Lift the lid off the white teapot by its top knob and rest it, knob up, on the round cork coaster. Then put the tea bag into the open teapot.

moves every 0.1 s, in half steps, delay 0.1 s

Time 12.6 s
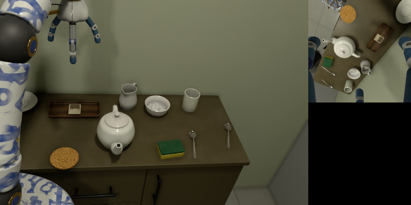C538 R455620464501600500484500599142t500418647i571541647m429541647e441577385

hold
R504504499500496500500t500506500i495497500m505497500
R513512499500490500500t500512500i490494500m510494500
R525524498500482500500i490494500m510494500
R535536499500478500500t500509499i491495499m509495499
R546546498500476500500t500506500i491495500m509495500
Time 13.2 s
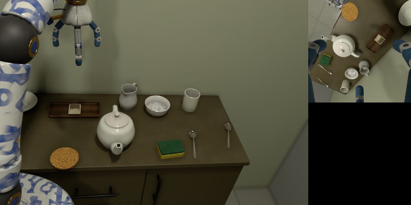C538 R458624463500600500475500597124t500430647i561535647m439535647e442577385

R552556497500474500500t500505500i490495500m510495500
R557562496500472500500t500506500i490494500m510494500
R559564497500470500500t500507500i490494500m510494500
R559566497502468501500t500508500i490494500m510494500
R557568496502468499500t500508500i490494500m510494500
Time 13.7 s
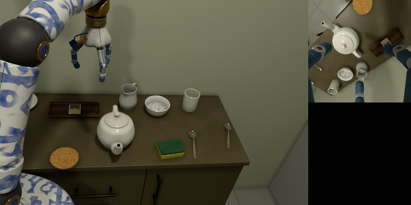C538 R473640463500600500451500587096t500439647i547527647m453527647e447578385

R555568496501468498500t500508500i490494500m510494500
R552570497500468500500t500508500i490494500m510494500
R550572499500470500500t500509500i490494500m510494500
R546574498501472498500t500509500i495497500m505497500
R535570499501474498500t500512500i495497500m505497500
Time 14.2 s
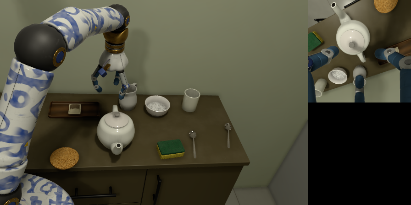C538 R487659462500600500429500570066t500452647i533519647m467519647e454581388

R525564498500474500500t500512500
R517550498502478501500t500503499i494496498m506496498
R508536500502482499500t500511497i483491494m517491494
R502522499501488498500t500501500i499500500m501500500
R500508500500494500500t500509499i493496498m507496498
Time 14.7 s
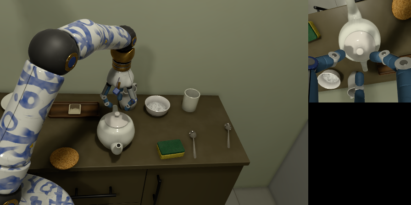C538 R492672462500600500416500554040t500466645i522512644m478512644e459584391

R500500500500498500500t500499502i509505503m491505503
Rt500499501
Rt500498501i504502502m496502502
R501506498t500505500i497498501m503498501
R501516496t500505500i496498500m504498500
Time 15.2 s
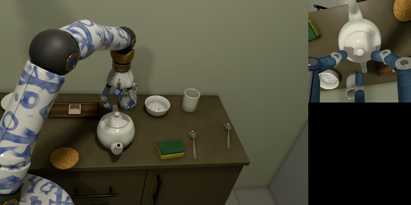C538 R492673462500600500415500553048t500467647i527516647m473516647e460584391

R501526496t500505500i495497500m505497500
R501534496t500505500i495497500m505497500
R501532498t500505500
R501526498t500505500i495497500m505497500
R501518498t500505500i495497500m505497500
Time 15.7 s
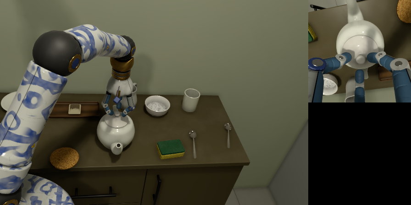C538 R492680461500600500415500553031t500476647i520512647m480512647e461586392

R501516498t500505500i495497500m505497500
R500512500t500505500i495497500m505497500
Rt500505500i495497500m505497500
Rt500505500i499499500m505497500
Rt500505500m500500499
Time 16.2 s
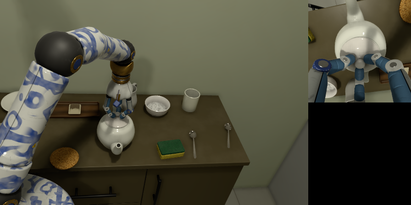C538 R492683461500600500415500553017t500483647i515508647m485508647e462586393

Rt500501500i497499499m503499499
Rt500506496i488494494m511494494
Rt500511493i481490489m519489489
Rt500511494i483491490m517491490
Ri484492491m516492491
hold
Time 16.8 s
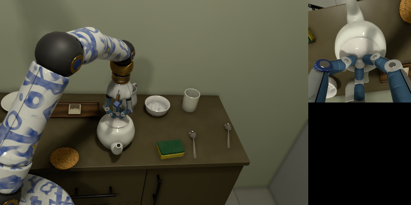C538 R492683461500600500415500553014t500485646i513507646m487507647e462587393

hold
R500494500
R500484500
R497466497
R493450496
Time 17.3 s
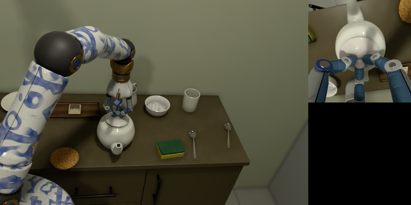C538 R492681461500600500415500553014t500485646i514507646m487507647e461586393

R474450483500496500500t500511495i483492491m517491491
R445464465500490500500t500512494i481491489m519490489
R420484450500488500500t500514493i479490488m521489488
R412500443500486500500t500515493i478489487m522489487
R410514443498484501500
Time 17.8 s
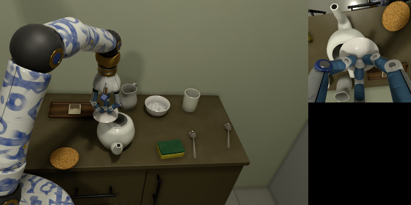C538 R479673453501600501412500547013t500485646i513507646m487507647e454579384

R410520443498482501500
R413534446498480501500
R420550450500480500500
R435568458500482500500
R449584468499484502500
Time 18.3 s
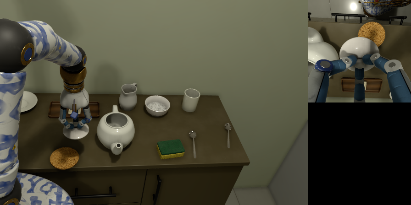C538 R457682439501600501405501531013t500486646i513507647m487507647e443573373

R466590479499486502500e510514542
R480590489499488502500
R489574493500490500500
R497554497
R499530498
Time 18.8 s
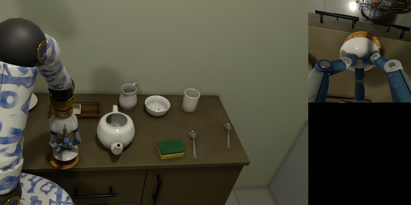C538 R450704435500600500402500520013t500486646i513507647m487507647e446577383

hold
hold
R502498501
Ri478490486m521488486
hold
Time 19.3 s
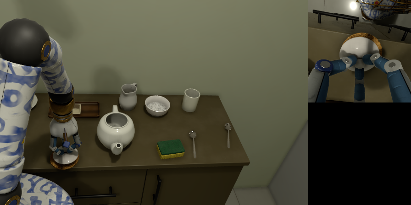C538 R450707435500600500402500520013t500486646i513507647m487507647e447578386

R502498501
hold
hold
hold
R498502499
R496504501
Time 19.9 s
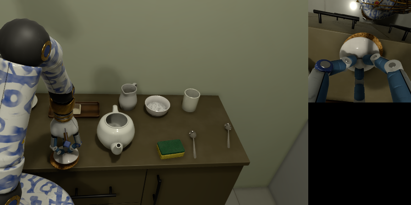C538 R450707435500600500402500521013t500486646i513507646m487507647e447578386

R495506503
R495506503
R495508503
R496508501
R498508501
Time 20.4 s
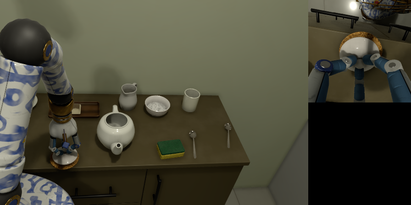C538 R449709436500600500402500520013t500486646i513507646m487507647e447579388

R498508499
R500500500i478490487
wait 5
Rt500514492i479491488m521490487
R500498500t500507497i490495495m510495495
Rt500499500i499500500m500499500
Ri501500500m499500500
Rt500498500i501501500m499501500
